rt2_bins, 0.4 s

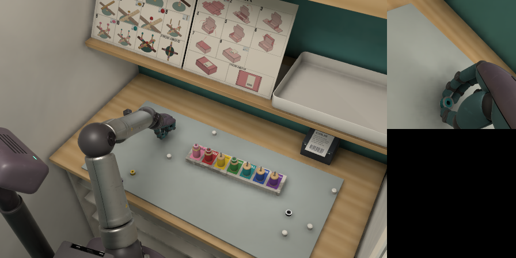R 635 109 35, 0 0 -100, 99 -10 0, 13, tips 15 32 123, 24 60 125, 6 59 124, -10 40 63, -21 39 57. Base. Camera -416 -421 1277, 65 24 -72, 31 -95 -4

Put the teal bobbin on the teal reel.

0 114 75 168 128 128 124 255 128 128 128 128 127 128 128 127 128 128 128 126 128 128 126 128 128 128
